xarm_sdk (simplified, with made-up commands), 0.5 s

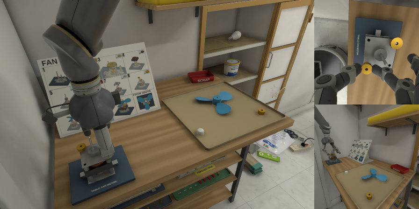R 514 460 121, 0 0 -100, 100 5 0, 19, tips 0 -22 175, 30 95 176, 0 20 177, -30 98 175. Base. Camera 117 463 488, 78 -32 -55, -41 -91 -5
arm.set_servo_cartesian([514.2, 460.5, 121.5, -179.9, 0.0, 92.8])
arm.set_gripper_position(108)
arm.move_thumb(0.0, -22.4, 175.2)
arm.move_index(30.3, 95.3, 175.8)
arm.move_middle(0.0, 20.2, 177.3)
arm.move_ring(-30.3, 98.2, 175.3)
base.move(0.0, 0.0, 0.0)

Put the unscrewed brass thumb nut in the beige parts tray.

arm.set_servo_cartesian([512.9, 405.6, 131.3, -180.0, -0.1, 80.9])
arm.set_gripper_position(25)
arm.move_thumb(0.0, -9.6, 170.9)
arm.move_index(30.3, 95.0, 175.9)
arm.move_middle(0.0, 0.4, 169.7)
arm.move_ring(-30.3, 97.8, 175.5)
base.move(0.2, 0.0, 0.0)
